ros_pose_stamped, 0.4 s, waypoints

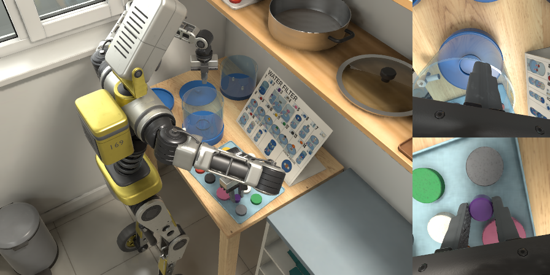R 294 -254 785, 0 -21 -98, -100 -1 0, 29. L 444 200 980, 0 0 -100, 85 -52 0, 0. Base. Camera -286 -911 2134, 36 55 -75, 83 -56 0
right_pose: {position: {x: 0.2939, y: -0.2539, z: 0.7851}, orientation: {x: 0.708, y: -0.698, z: 0.075, w: 0.073}}
right_gripper: {position: 0.0289}
left_pose: {position: {x: 0.4440, y: 0.1998, z: 0.9799}, orientation: {x: 0.872, y: 0.490, z: 0.000, w: 0.002}}
left_gripper: {position: 0.0000}
base: {forward: 0.0000, left: 0.0000, turn_left: 0.000}

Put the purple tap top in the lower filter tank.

right_pose: {position: {x: 0.2888, y: -0.1882, z: 0.8379}, orientation: {x: 0.790, y: -0.603, z: 0.084, w: 0.065}}
right_gripper: {position: 0.0000}
left_pose: {position: {x: 0.4439, y: 0.2000, z: 0.9800}, orientation: {x: 0.872, y: 0.490, z: 0.000, w: 0.002}}
left_gripper: {position: 0.0001}
base: {forward: -0.0002, left: 0.0000, turn_left: 0.000}
